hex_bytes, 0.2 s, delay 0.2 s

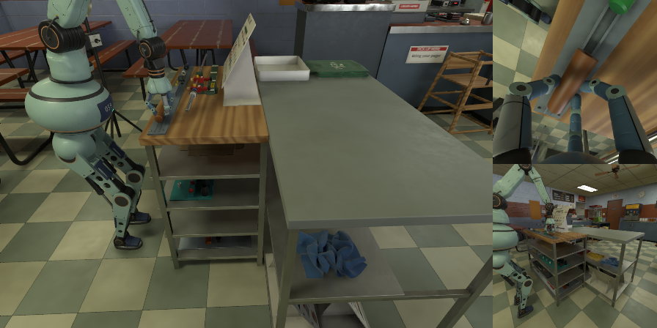R -343 470 1072, 0 100 0, 100 0 4, 27, tips 0 -33 147, 13 9 145, -13 10 144. Base. Camera 1332, 0 56 83, 100 0 0

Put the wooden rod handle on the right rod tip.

6308F37A57957FB81AE9A800800800800800800800800800800800800
